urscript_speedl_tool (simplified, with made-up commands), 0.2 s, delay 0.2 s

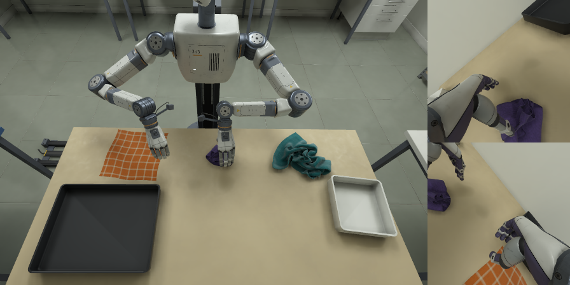R -213 871 512, 2 100 -3, 42 -4 -90, 36, tips 15 22 124, 21 72 125, 4 73 125, -12 73 122, -27 75 109. L 53 901 514, 0 100 -2, -9 2 100, 96, tips 15 12 123, 21 -106 124, 4 -106 126, -13 -107 122, -28 -104 102. Base. Camera 992, 1 84 54, 100 -2 0

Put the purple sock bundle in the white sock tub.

right: speedl(in_tool([0.000, 0.000, 0.000, 0.00, 0.00, 0.00]), a=5)
right: rq_move(162)
right: set_thumb([0.000, 0.000, 0.000])
right: set_index([0.000, 0.000, 0.000])
right: set_middle([0.000, 0.000, 0.000])
right: set_ring([0.000, 0.000, 0.000])
right: set_little([0.000, 0.000, 0.000])
left: speedl(in_tool([0.001, 0.022, 0.024, 0.00, 0.00, 0.00]), a=5)
left: rq_move(0)
left: set_thumb([0.000, 0.000, 0.000])
left: set_index([0.000, 0.000, 0.000])
left: set_middle([0.000, 0.000, 0.000])
left: set_ring([0.000, 0.000, 0.000])
left: set_little([0.000, 0.000, 0.000])
set_base([0.000, 0.000, 0.00])
